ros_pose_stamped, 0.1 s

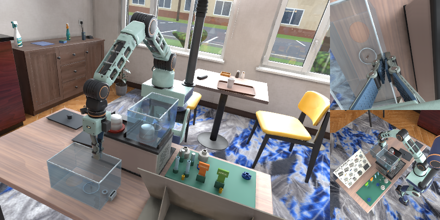R 614 -27 119, 0 -1 -100, -100 0 0, 2. Base. Camera 1190 428 691, -85 -29 -44, -37 92 11
pose: {position: {x: 0.6137, y: -0.0266, z: 0.1194}, orientation: {x: 0.707, y: -0.707, z: 0.002, w: 0.002}}
gripper: {position: 0.0024}
base: {forward: 0.0000, left: 0.0000, turn_left: 0.000}

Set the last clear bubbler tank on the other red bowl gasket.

pose: {position: {x: 0.6137, y: -0.0266, z: 0.1354}, orientation: {x: 0.707, y: -0.707, z: 0.002, w: 0.002}}
gripper: {position: 0.0000}
base: {forward: -0.0002, left: 0.0002, turn_left: 0.000}
